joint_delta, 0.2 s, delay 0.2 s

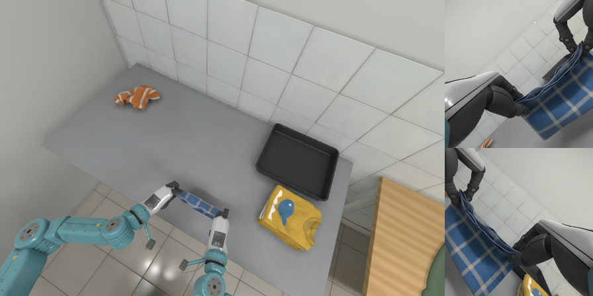R joints 95 35 -78 107 16 -63 72, 685 -83 966, 59 13 -80, 78 17 60, 1, tips 15 33 126, 22 48 125, 4 51 126. L joints 82 33 -60 108 14 -66 58, 686 95 966, 59 -12 -80, -78 16 -60, 0, tips 16 -35 126, 22 -50 126, 4 -49 126. Torso joints 165. Base. Camera 549 -97 1692, 45 16 -88, 45 -89 7

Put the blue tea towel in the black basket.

R547460502381572555441499t500515496i499494497m500495498 L554459510382559541443499t501486496i499507498m500504498 B500500500
